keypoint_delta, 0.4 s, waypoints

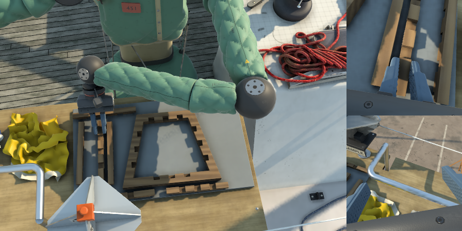R -500 864 388, 30 56 -77, -79 -31 -52, 110. L -230 1178 498, 6 77 -63, -100 -1 -10, 17. Camera 1212, 1 91 42, 100 -1 0

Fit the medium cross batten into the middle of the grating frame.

R500500500500500500500500500 L507475500514498500480498496
